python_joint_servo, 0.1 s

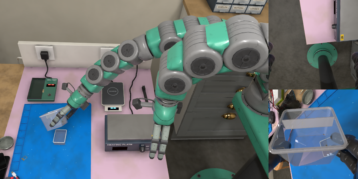R joints 7 20 -3 15 59 9 74, 942 -158 110, 66 32 -68, -28 -73 -62, 65, tips 0 -46 145, 12 37 147, -12 35 146. L joints -12 11 -2 13 3 32 92, 627 58 336, 0 0 -100, -21 -98 0, 126, tips 0 75 145, 12 -74 147, -12 -74 147. Camera 805 449 957, -16 -66 -74, -99 12 10
right.servo_j([0.124, 0.356, -0.046, 0.261, 1.029, 0.154, 1.283])
right.gripper.move(0.065)
right.move_thumb(0.000, -0.046, 0.145)
right.move_index(0.012, 0.037, 0.147)
right.move_middle(-0.012, 0.035, 0.146)
left.servo_j([-0.216, 0.184, -0.031, 0.231, 0.052, 0.555, 1.610])
left.gripper.move(0.126)
left.move_thumb(0.000, 0.075, 0.145)
left.move_index(0.012, -0.074, 0.147)
left.move_middle(-0.012, -0.074, 0.147)

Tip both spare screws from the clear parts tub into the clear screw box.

right.servo_j([0.115, 0.358, -0.055, 0.254, 0.992, 0.171, 1.555])
right.gripper.move(0.050)
right.move_thumb(0.000, -0.037, 0.145)
right.move_index(0.012, 0.029, 0.146)
right.move_middle(-0.012, 0.029, 0.146)
